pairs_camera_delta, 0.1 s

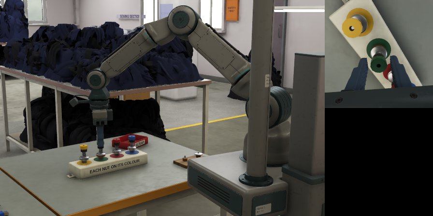R -218 118 1616, 0 98 21, -17 -20 96, 36. Base. Camera 1373, 0 -98 -21

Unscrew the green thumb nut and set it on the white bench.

position x=+0 y=+0 z=+0 rotation rx=+0.5 ry=+27.9 rz=+5.8 | base forward=+0 left=+0 turn_left=+0.0
